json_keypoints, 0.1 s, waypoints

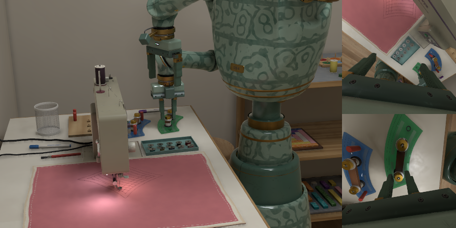R 247 -236 44, -1 0 -100, -89 45 1, 29. L 409 -43 252, 0 0 -100, 0 -100 0, 110. Base. Camera 1397 1222 696, -59 -74 -33, -78 63 -2
{"right": {"points": [247.6, -235.4, 164.1, 268.5, -246.8, 43.9, 224.9, -224.5, 44.2]}, "left": {"points": [409.3, -42.9, 371.7, 409.0, -107.8, 251.7, 409.0, 22.2, 251.8]}, "base": [0.0, 0.0, 0.000]}

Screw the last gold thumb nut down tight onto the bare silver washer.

{"right": {"points": [248.8, -235.8, 161.9, 270.5, -247.4, 41.7, 224.4, -224.3, 42.1]}, "left": {"points": [409.6, -43.6, 371.9, 409.6, -108.6, 251.9, 409.6, 21.4, 251.9]}, "base": [0.2, 0.2, 0.000]}
